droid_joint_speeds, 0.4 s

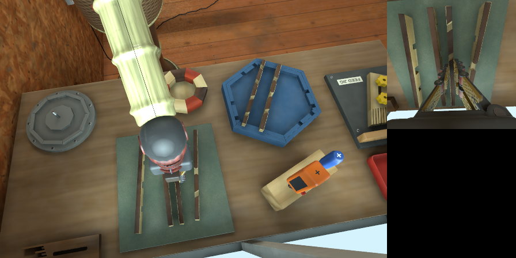R joints -28 70 24 25 -1 60 12, 754 378 44, 0 -1 -100, -28 96 -1, 11. Torso joints 389. Camera 898 464 702, -40 -8 -91, -14 99 -2

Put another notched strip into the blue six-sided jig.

[-0.01, -0.13, 0.03, 0.07, 0.00, 0.03, 0.00, 1.00, 0.000]
